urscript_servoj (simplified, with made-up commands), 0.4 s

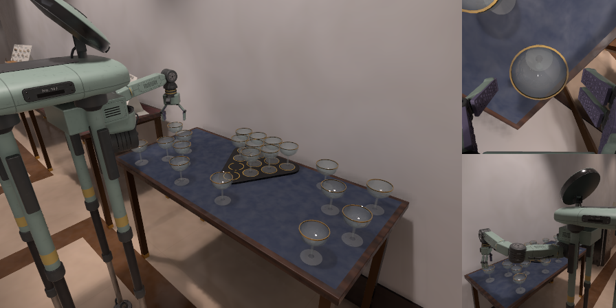R joints -75 97 82 80 84 99 135, 710 335 146, 0 0 -100, -63 78 0, 106. Torso joints 583. Base. Camera -243 -1039 714, 64 63 -44, 69 -73 -3
servoj([-1.3078, 1.6933, 1.4290, 1.3897, 1.4737, 1.7265, 2.3600])
rq_move(31)
set_torso([0.583])
set_base([0.000, 0.000, 0.0000])

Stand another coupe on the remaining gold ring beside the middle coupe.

servoj([-1.3070, 1.6822, 1.4405, 1.3964, 1.4861, 1.7145, 2.3545])
set_base([0.000, 0.000, 0.0001])
